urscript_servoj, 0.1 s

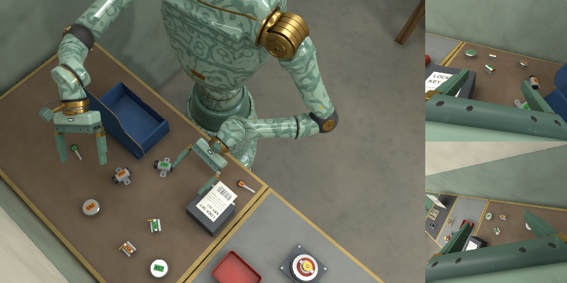R joints 76 13 -45 85 76 -91 -117, 639 -10 363, 61 48 -63, 39 -87 -30, 110. L joints 6 43 -37 127 -7 -53 -106, 469 185 125, 92 -20 -33, -21 -98 3, 110. Torso joints 366. Base. Camera 767 476 1324, -34 -23 -91, -57 82 0
servoj([1.3202, 0.2256, -0.7812, 1.4885, 1.3228, -1.5928, -2.0404]) # right
rq_move(0) # right
servoj([0.1010, 0.7484, -0.6461, 2.2182, -0.1269, -0.9188, -1.8433]) # left
rq_move(0) # left
set_torso([0.366])
set_base([0.000, 0.000, 0.0000])

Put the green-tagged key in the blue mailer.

servoj([1.3218, 0.2225, -0.7838, 1.4906, 1.3207, -1.5959, -2.0346]) # right
servoj([0.0964, 0.7533, -0.6428, 2.2201, -0.1298, -0.9137, -1.8401]) # left
set_base([0.008, -0.028, 0.0003])
